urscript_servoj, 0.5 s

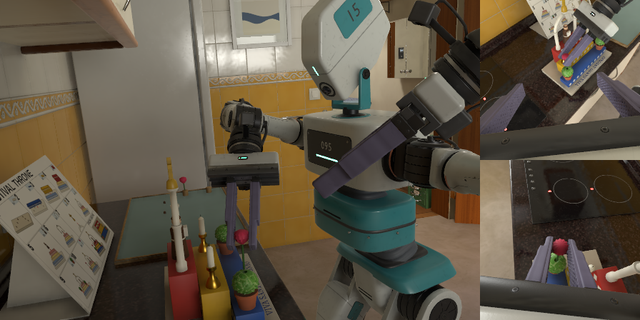R joints 110 -12 -91 64 -85 49 19, 510 293 174, 35 64 -68, 88 -47 1, 25. L joints 96 84 -44 82 -58 103 -33, 411 437 310, 50 -59 -64, -76 -65 0, 128. Torso joints 302. Base. Camera 713 867 450, -34 -92 -22, -93 36 -8
servoj([1.9114, -0.2052, -1.5930, 1.1241, -1.4833, 0.8487, 0.3369]) # right
rq_move(205) # right
servoj([1.6748, 1.4659, -0.7760, 1.4287, -1.0183, 1.7990, -0.5687]) # left
rq_move(0) # left
set_torso([0.302])
set_base([0.000, 0.000, 0.0000])

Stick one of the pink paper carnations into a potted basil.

servoj([1.8912, -0.1846, -1.6339, 1.1862, -1.5407, 0.7897, 0.3977]) # right
servoj([1.6752, 1.4656, -0.7759, 1.4294, -1.0186, 1.7989, -0.5678]) # left
set_base([0.000, 0.000, 0.0001])
